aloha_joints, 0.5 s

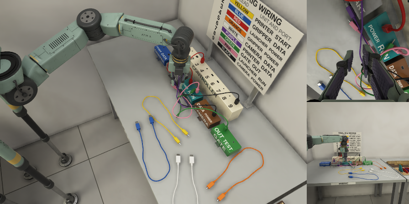R joints -30 103 93 72 -103 -91 75, 840 -62 99, 0 0 -100, 90 -44 0, 20. Torso joints 593. Base. Camera 523 -655 896, 19 54 -82, 94 -33 0
[-0.532, 1.794, 1.621, 1.254, -1.795, -1.595, 1.304, 0.17, 0.593, 0.000, 0.000, 0.000]

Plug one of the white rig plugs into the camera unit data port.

[-0.523, 1.757, 1.634, 1.243, -1.763, -1.571, 1.319, 0.14, 0.593, 0.000, 0.000, 0.000]
